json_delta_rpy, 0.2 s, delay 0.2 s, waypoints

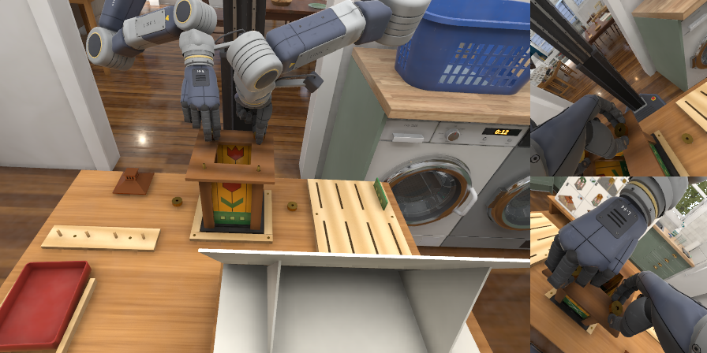R 394 -50 189, 1 1 -100, 99 16 1, 23, tips 15 26 124, 24 63 125, 6 64 125, -10 40 66, -22 39 60. L 395 58 188, 0 0 -100, 100 -1 0, 21, tips 15 -29 124, 24 -65 125, 6 -65 125, -10 -40 66, -22 -39 59. Base. Camera 973 46 577, -74 4 -67, 0 100 6

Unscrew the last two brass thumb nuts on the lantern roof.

{"right": {"position": {"x": -1.9, "y": -1.5, "z": -2.4}, "rotation": {"roll": -0.7, "pitch": 0.5, "yaw": 47.5}, "grip": 0.05, "thumb": {"thumb_x": 1.0, "thumb_y": 22.3, "thumb_z": -7.0}, "index": {"index_x": -1.4, "index_y": -8.5, "index_z": -2.3}, "middle": {"middle_x": 0.0, "middle_y": -10.6, "middle_z": -4.4}, "ring": {"ring_x": 0.0, "ring_y": 0.0, "ring_z": -4.7}, "little": {"little_x": 1.1, "little_y": 1.0, "little_z": -4.7}}, "left": {"position": {"x": -0.6, "y": 0.2, "z": -0.2}, "rotation": {"roll": 0.2, "pitch": -0.1, "yaw": 47.2}, "grip": 0.05, "thumb": {"thumb_x": 1.8, "thumb_y": -18.7, "thumb_z": -6.4}, "index": {"index_x": -0.9, "index_y": 8.9, "index_z": -2.7}, "middle": {"middle_x": 0.0, "middle_y": 7.5, "middle_z": -2.8}, "ring": {"ring_x": 0.0, "ring_y": 0.0, "ring_z": -4.6}, "little": {"little_x": 1.0, "little_y": 0.0, "little_z": -3.0}}, "base": {"forward": 0.5, "left": 0.8, "turn_left": 0.0}}
